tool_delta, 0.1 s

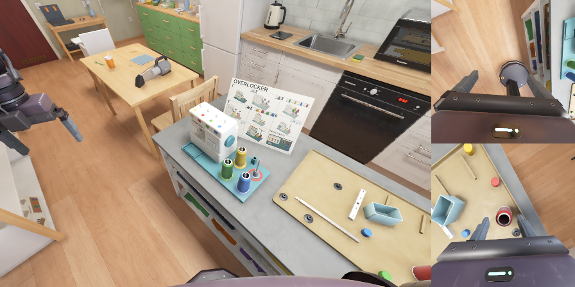R 684 595 52, 24 97 9, 33 1 -95, 62. L -422 331 296, 0 100 -4, 92 1 38, 110. Base. Head -6 48. Camera 729, 0 75 66, 100 0 0

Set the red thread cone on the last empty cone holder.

R498500507 L500500500500500500500
